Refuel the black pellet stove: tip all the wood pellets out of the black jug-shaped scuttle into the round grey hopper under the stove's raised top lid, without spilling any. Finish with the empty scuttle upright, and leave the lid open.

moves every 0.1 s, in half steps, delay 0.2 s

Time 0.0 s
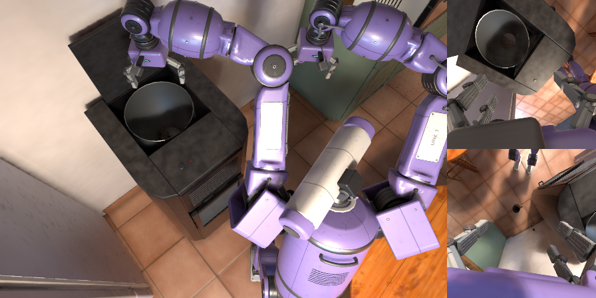C566 R555706407500600500400500509128e629660369 L442697396500600500600500492128e521657377

hold
R501510504501502502500
R503524510505508504500
R505544516508514507500
R507562522510518510500
R509584528512524513500e542522503
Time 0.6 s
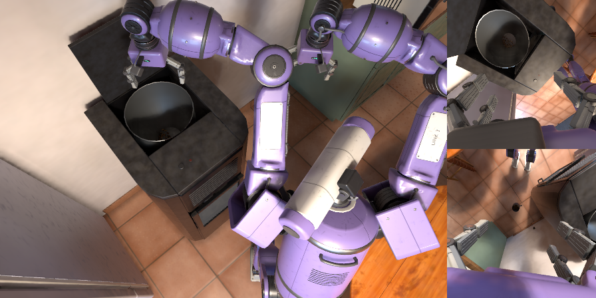C566 R556711409497600504401497514128e632662370 L442697396500600500600500492128e521657377

R510600533516530518500e550526503
R511610534517532520500e552532503 L500498493498498504500
R512612536518532521500e545536506 L499494486494498509500
R512612536516532521500e539538508 L501486474491496514500
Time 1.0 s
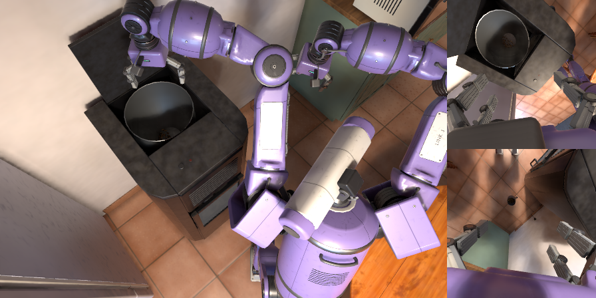C566 R557729415489598514406485531128e639666371 L442697396500600500600500492128e521657377

R512610536512534523500e534542512 L500480463487494520500
R514612535511534524500e529546516 L500474450485490526500
R514612535509534526500e525548516 L503464438480488533500
R514612532504534529500e522556519 L506458431476488535500
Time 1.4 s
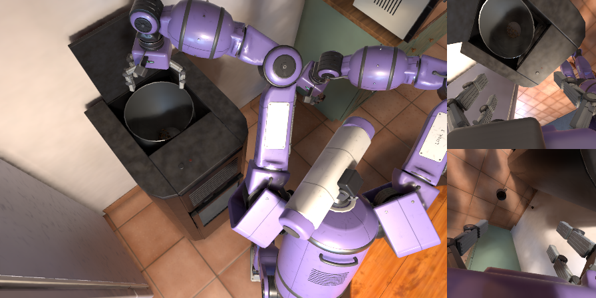C566 R560757424478593530423464553128e649677374 L442693388485598491599515497128e530660378

R514612532500534530500e522572523 L507458430475488536500
R514606535499534528500e524576522 L507456430475488536500
R514606535496534528500e521586522 L507454430475488536500e530524510
R514604532496534531500e526596515 L504454432474486535500e538546517
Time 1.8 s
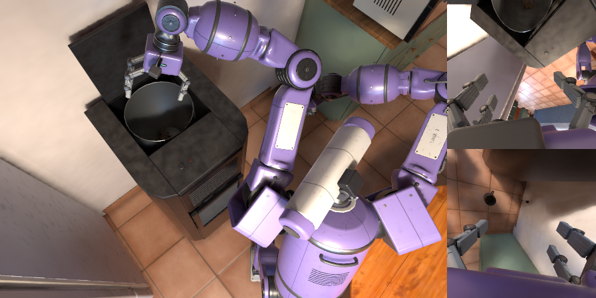C566 R563781431468587538448450570128e653691379 L443683372461588472591541500128e543667381

R514602529494534532500 L504454432474486535500
R514598529494532532500 L504454435472486533500
R516598528495528534500 L501452437472484533500
R519598526496524538500e539624478 L499450438471482534500
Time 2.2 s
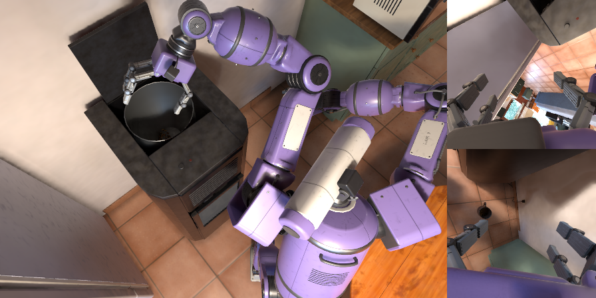C566 R566803437458580543480446582128e659713381 L444673358444568453578563499128e549677385

R522596526494518542500 L499450438470482533500
R525592524492514543500 L500448440470482530500e494550525
R527586522495510544500 L500446440470482530500
R527580520495510544500 L502446439470482530500
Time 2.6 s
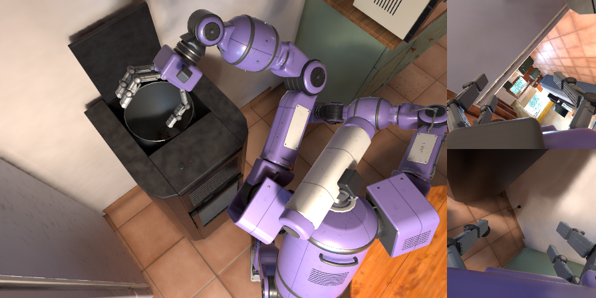C566 R570824442442568545508449586128e666738376 L444662344438542433561579493128e549688390

R529578518495512544500 L501444442470482530500
R529580516495514544500 L501442444469480528500
R531584512491516542500 L502442446469478528500e443548528
R535586514483514538500 L502442446469478528500
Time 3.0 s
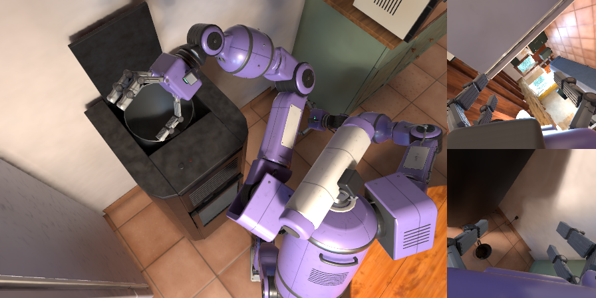C566 R575841445427548548530460587128e666757369 L445650331442513419544588482128e542698396

R536584515475512534500 L502440446469480526500
R532574513472508529500 L503438450468478524500
R527556510474504522500 L503438450466478525500
R522540506481502514500 L503436450466478525500
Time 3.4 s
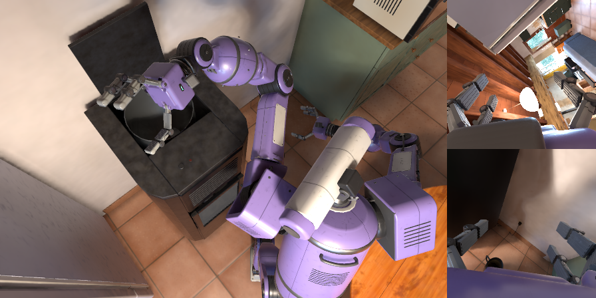C566 R583859448419536546544485588128e653771371 L446637320456484412531590468128e526707401

R516528501486502511500 L506436451468478524500
R509514498490500507500 L508436451468478524500
L510434453467478522500
L508432454467476522500
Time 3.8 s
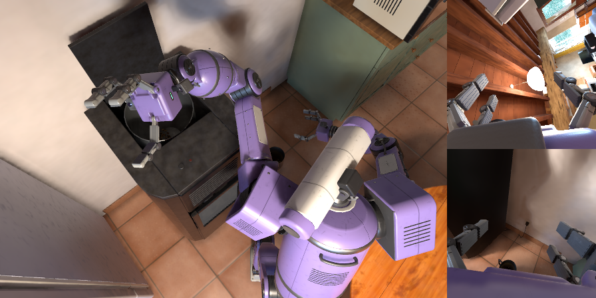C566 R586865448416534542545500589128e643778370 L447623309476456413522585451128e501715401

L506432455466476521500
L508430457466478521500
L510430457464480519500
L514432459463480518500
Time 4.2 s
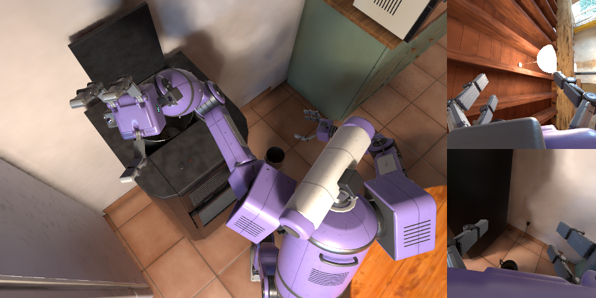C566 R587865448416534542545500589128e643778370 L449610301496436423519575437128e477719393

L515434464462480516500
L517444472465482514500
L518458484471484512500
R501502502 L520466493473488510500
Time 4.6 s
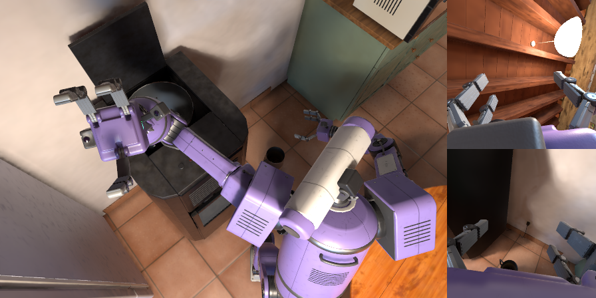C566 R587865448416534542545500589128e643778370 L452594293517417446521556420128e441721362

L517472500476490508500
L514482505478492507500
L513488510479492506500
L512490513480492507500
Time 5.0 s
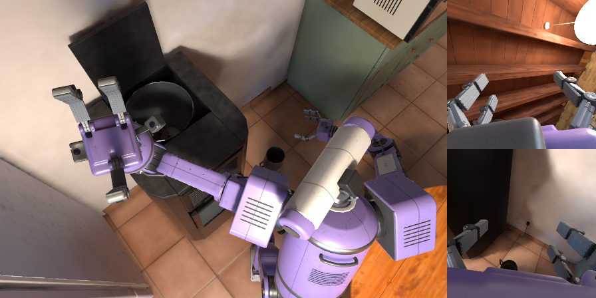C566 R587865448416534542545500589128e643778370 L456588292527411464525543413128e430723340

L514490512480494507500
L517494512478496504500
L518496511477496502500
L518498511478496504500
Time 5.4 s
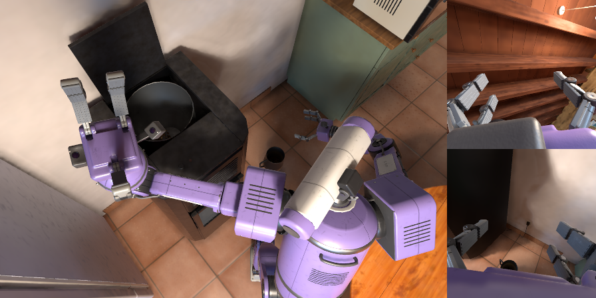C566 R587865448416534542545500589128e643778370 L459586295532408477527532409128e426725326

L510512513475496504500
L495536516470496503500
L486552515467494502500
L489556506467494502500
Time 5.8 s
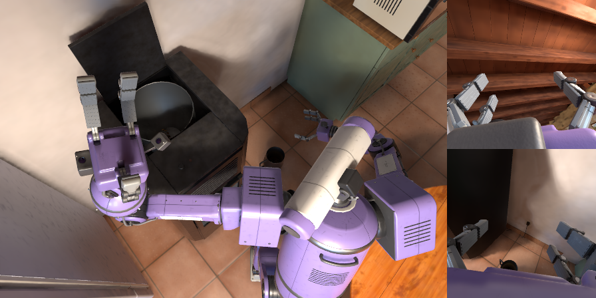C566 R587866449416534542545500589128e643778370 L461589298534406499529512405128e424730299

L499552498471494504500
R500500500 L506540495478494504500
L508528497484494502500
L506514501491496502500
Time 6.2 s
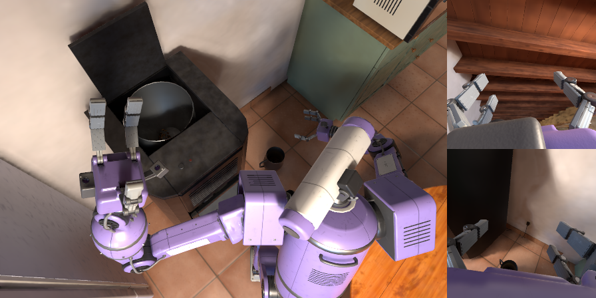C566 R587865448416534542545500589128e643778370 L460600298535408518532494406128e429738275

hold
hold
hold
hold
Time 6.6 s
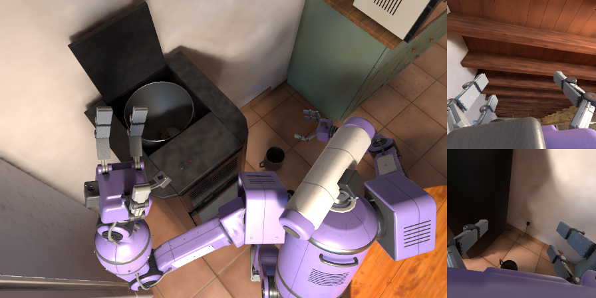C566 R587865448416534542545500589128e643778370 L461602298536410524535489407128e433740264

R500502500 L500502500
R499510498e507506500 L500506503e504504492
R499518496e512512503 L499512506497500500500e507510490
R500524497e515516506 L500518503e507516492
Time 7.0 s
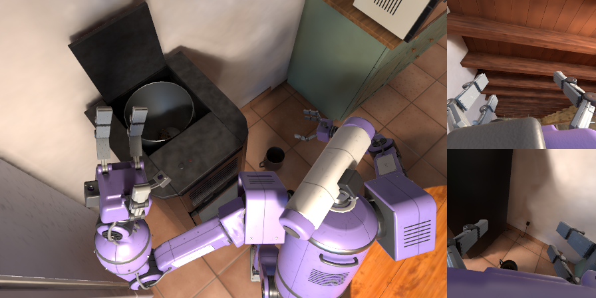C566 R586866448416534542545500589128e643779370 L461603298536410524534489407128e434740263

R501526502500500500500e514518509 L501524502e506522495
R500534497e516526508 L501532504e506530495
R500538500e516530508 L500538503e508536497
R501542502e514536509 L500542500e509540496
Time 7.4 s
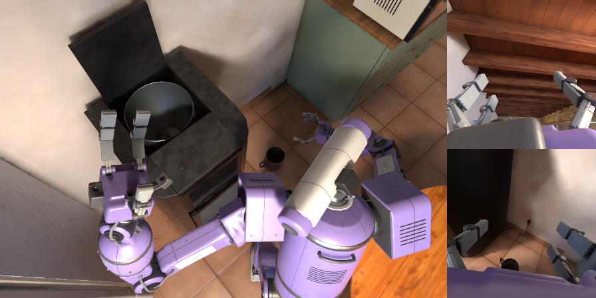C566 R586872447416534542545501589128e645782371 L461607299535410525534487407128e435743262

R499548498e510542507 L499546498e509546496
R501550502e504546505 L499552498e511550494
R500548503e504546505 L500552500e511550494
R500546500e506542505 L500546500e509546496
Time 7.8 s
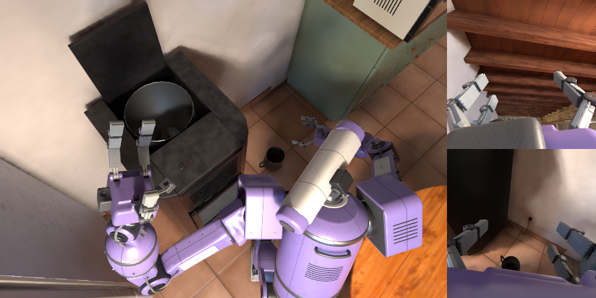C566 R587884447416534542545501589128e648794373 L461619299535410525535488407128e437755260

R501542502e509538506 L500542497e508540497
R501542502e508538504 L500542497e508542497
R500542500e508538504 L500544500e508542497
R500542500e508538504 L500542500e508540497
